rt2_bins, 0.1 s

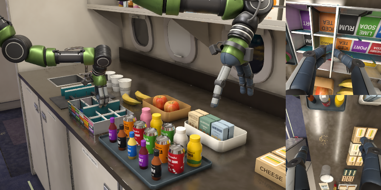R 501 -733 305, 0 0 -100, 100 0 0, 126, tips 0 -75 146, 12 74 147, -12 74 147. L 535 -37 81, -1 -11 -99, 15 98 -11, 0, tips 0 6 144, 12 -7 146, -12 -7 146. Base. Camera -192 -1174 579, 62 72 -32, 76 -65 -1

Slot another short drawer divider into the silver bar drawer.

0 128 128 128 128 128 128 0 128 128 128 128 128 128 128 128 128 128 128 123 128 128 128 254 128 128 128 128 128 128 128 128 128 128 128 128
